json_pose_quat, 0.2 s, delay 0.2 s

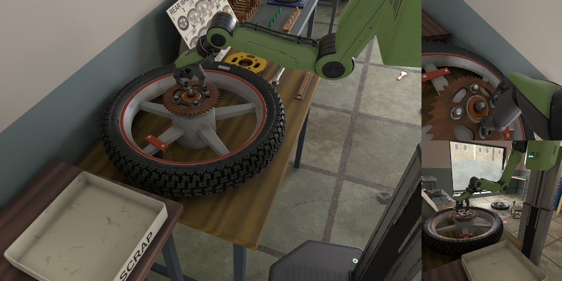R 545 -260 178, -1 -8 -100, 98 -20 0, 27, tips 18 20 124, 15 81 125, 6 43 74, -10 40 66. Base. Camera 273 549 777, 19 -69 -70, -97 -22 -6
{"arm": {"position": [0.545, -0.260, 0.178], "rotation": [0.028, 0.774, 0.632, -0.031], "gripper": 0.027, "thumb": [0.018, 0.020, 0.124], "index": [0.015, 0.081, 0.125], "middle": [0.006, 0.043, 0.074], "ring": [-0.010, 0.040, 0.066]}, "base": [0.000, 0.000, 0.000]}

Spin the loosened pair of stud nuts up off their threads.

{"arm": {"position": [0.522, -0.264, 0.176], "rotation": [0.028, 0.775, 0.631, -0.037], "gripper": 0.035, "thumb": [0.015, 0.012, 0.124], "index": [0.015, 0.078, 0.125]}}
